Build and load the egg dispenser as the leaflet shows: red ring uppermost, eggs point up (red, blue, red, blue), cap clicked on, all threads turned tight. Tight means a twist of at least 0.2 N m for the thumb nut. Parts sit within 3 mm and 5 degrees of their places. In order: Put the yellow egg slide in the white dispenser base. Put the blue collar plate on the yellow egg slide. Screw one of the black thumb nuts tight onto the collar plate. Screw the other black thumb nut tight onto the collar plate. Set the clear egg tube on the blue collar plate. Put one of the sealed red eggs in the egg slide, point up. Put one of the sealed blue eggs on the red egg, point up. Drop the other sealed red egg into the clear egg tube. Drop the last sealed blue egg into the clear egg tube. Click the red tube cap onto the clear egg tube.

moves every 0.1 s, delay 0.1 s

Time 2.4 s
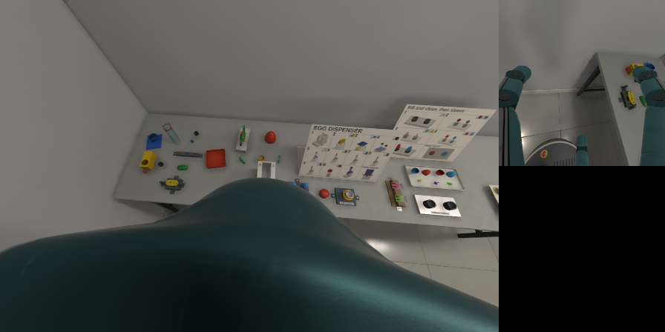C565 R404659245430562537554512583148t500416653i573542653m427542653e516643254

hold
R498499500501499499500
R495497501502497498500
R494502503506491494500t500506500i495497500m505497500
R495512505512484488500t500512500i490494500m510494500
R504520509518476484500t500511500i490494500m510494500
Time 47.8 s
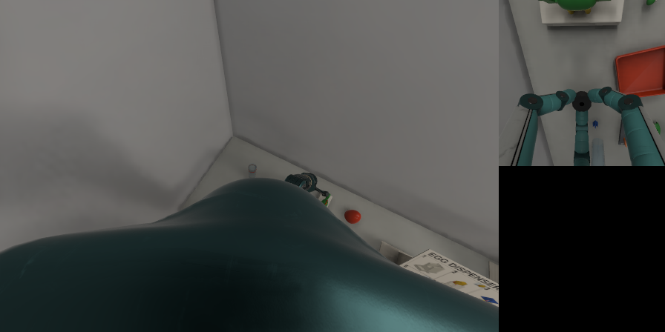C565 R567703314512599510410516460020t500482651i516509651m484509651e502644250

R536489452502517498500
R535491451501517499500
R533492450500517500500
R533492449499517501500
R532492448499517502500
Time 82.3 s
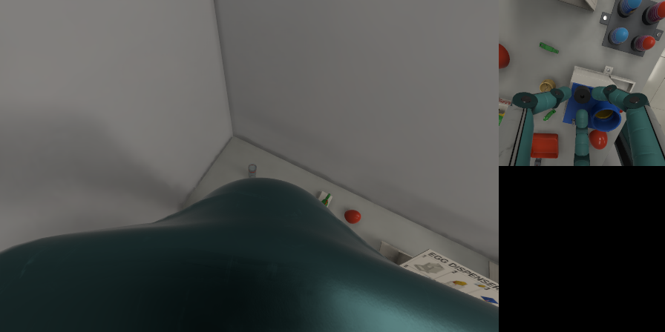C565 R609699237505600498445501416034t500474652i522513652m478512652e534638242

R502500499498444501500
R502499499497444501500
R502500500497444501500
R503500500497445501500
R502499500497445501500
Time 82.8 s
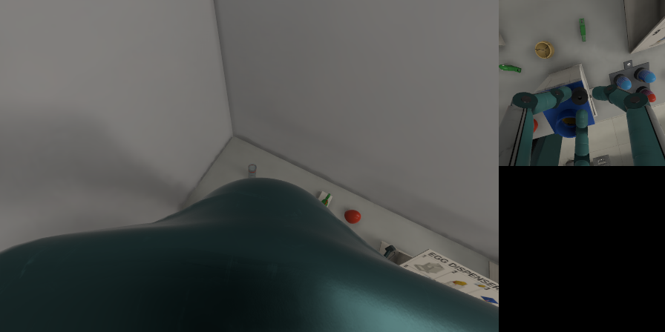C565 R610699236506600499542496409034t500474652i522513652m478512652e552627238

R502499500496445501500
R501499501496444501500
R501499501496444501500
R501500501497444501500
R500500501496444501500
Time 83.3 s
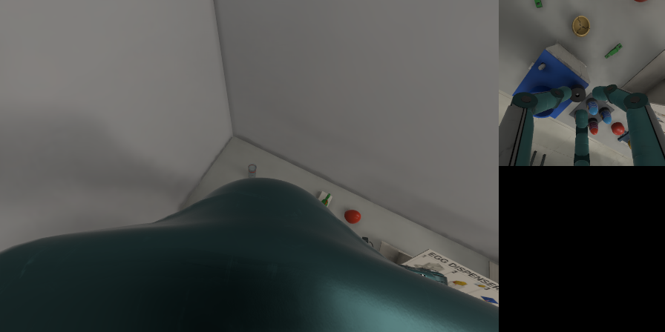C565 R611699236506600499599494487034t500474652i522513652m478512652e564618243

R499500501496444501500
R499500501496445501500
R499501501496445500500
R497504501497445500500
R495508501497446500500t500502500i498499500m502499500
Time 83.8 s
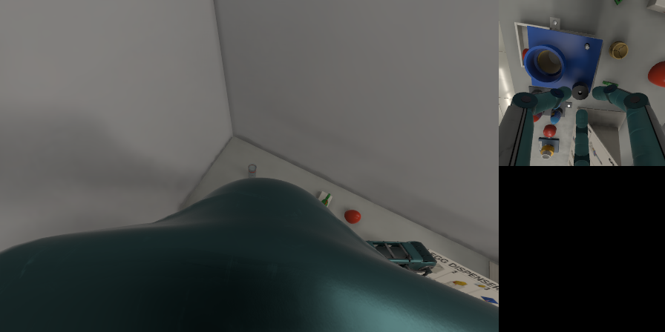C565 R611700236506600500564497577034t500474652i522513652m478512652e554626251

R496511500497455500500t500508500i494496500m504498500
R498512500497467500500t500509500i492495500
R500509500498482500500t500504500i496498500m504498500
Rt500498500i501500500m504498500
Rt500504498i495497498m505497498
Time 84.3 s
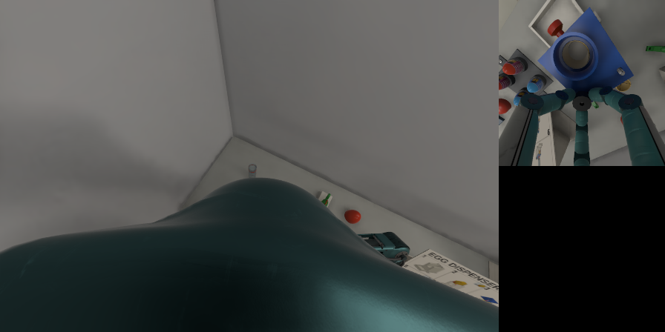C565 R610704236505600499518500598025t500479653i518510653m482510653e546632252

Rt500514494i484491492m514492492
Rt500517493i480488489m518490489
Rt500516493
R500500500501504500500
R500500501502522499500
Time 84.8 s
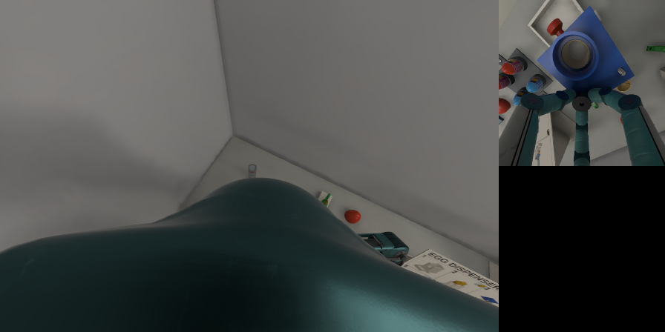C565 R610704236505600499520500598021t500481652i516509652m484509652e546632252

R500500501502543499500
R501500501503554500500t500516492i480489488m518490489
R501500500504556500500t500518491i478487486m520488487
R501500500504556499500t500520489i475486484m523487485
R500499501503556499500t500521489i474485483m524486485
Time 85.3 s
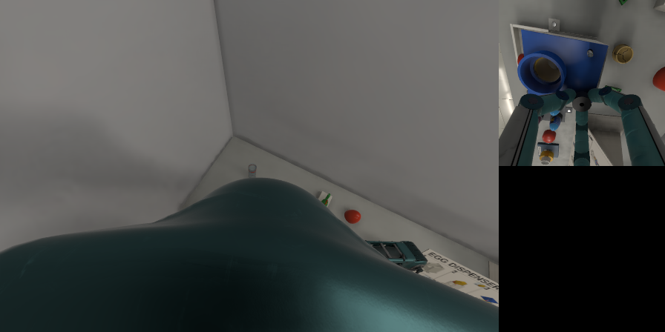C565 R610704236506600499589495546020t500482652i516509652m484509651e561621248

R501499501504556500500
R501499500504556500500
R501499500504556499500
R501499500504556499500
R501499500504556498500
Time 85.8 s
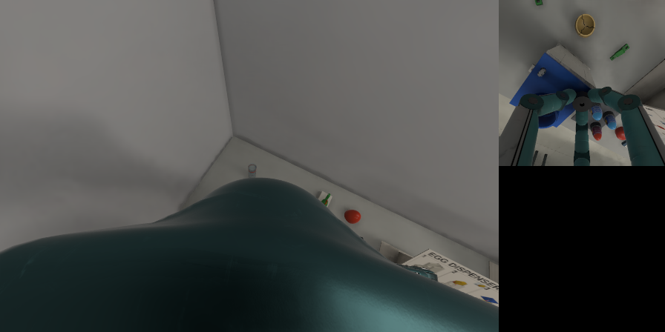C565 R609704236505600498586495449020t500482652i516509652m484509651e562618240

R501500500504555498500
R501500500504555498500
R501499500504556499500t500515493i480490488m517490490
R501499500503555499500t500516493i480489488
R500501501503555498500t500518492i481490489
